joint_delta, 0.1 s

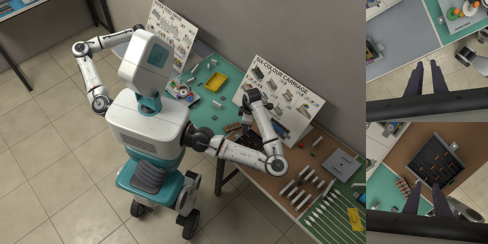R joints 139 96 -117 134 -78 108 123, 278 -377 924, 2 1 -100, -99 -15 -2, 27. L joints 116 49 -107 98 107 -91 2, 470 260 937, 0 0 -100, -69 -72 0, 19. Torso joints 273. Base. Camera -543 -474 2150, 50 27 -82, 40 -92 -6

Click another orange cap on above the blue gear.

R451592584482465573441500 L500500499501499501501500 B500500500
